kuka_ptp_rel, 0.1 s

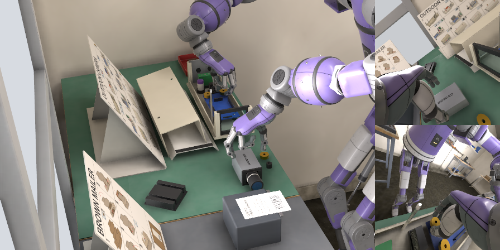R joints 100 43 -90 82 120 -83 -96, 453 -154 38, -1 0 -100, -65 76 0, 20, tips 15 27 125, 24 62 126, 7 62 126, -10 40 66. L joints 120 57 -120 121 41 -58 84, 489 195 42, 0 0 -100, -100 1 0, 70, tips 15 -4 125, 24 -89 126, 7 -90 125, -10 -41 66. Torso joints 462. Base. Camera 900 1457 959, -17 -83 -53, -97 23 -6

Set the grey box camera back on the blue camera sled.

R: PTP_REL {A1 0.40, A2 4.03, A3 -1.15, A4 5.59, A5 -1.62, A6 8.50, A7 10.70}
R: GRIP(3.1)
R: SET_thumb({thumb_x 0.1, thumb_y 2.5, thumb_z -1.1})
R: SET_index({index_x -0.1, index_y -1.9, index_z -0.8})
R: SET_middle({middle_x -1.0, middle_y -3.1, middle_z -1.1})
R: SET_ring({ring_x 0.0, ring_y 0.5, ring_z -2.4})
L: PTP_REL {A1 0.01, A2 0.06, A3 -0.01, A4 0.00, A5 0.00, A6 0.06, A7 -0.05}
